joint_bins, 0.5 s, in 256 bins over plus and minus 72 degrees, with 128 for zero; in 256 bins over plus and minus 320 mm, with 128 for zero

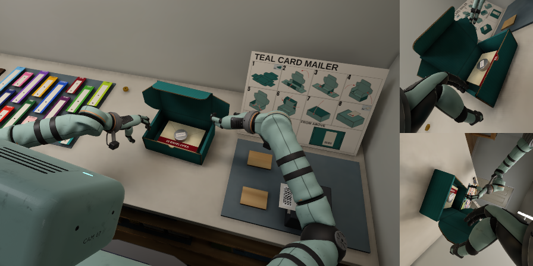R joints 49 45 -25 92 111 -61 -91, 605 -123 995, 79 36 -50, -41 91 1, 54, tips 12 6 105, 18 73 105, 3 73 106. L joints 54 62 -51 115 64 -63 56, 522 157 917, 13 -7 -99, -86 49 -15, 55, tips 13 -6 104, 17 -72 105, 3 -74 106. Torso joints 238. Base. Camera 52 -203 1617, 59 18 -79, 26 -96 -2

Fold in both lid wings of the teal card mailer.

134 119 122 121 108 140 140 174 128 128 128 128 128 128 128 128 128 128 128 128 128 128 128 128 169 128 128 128 128 128 128 128 128 128 128 128 128 128
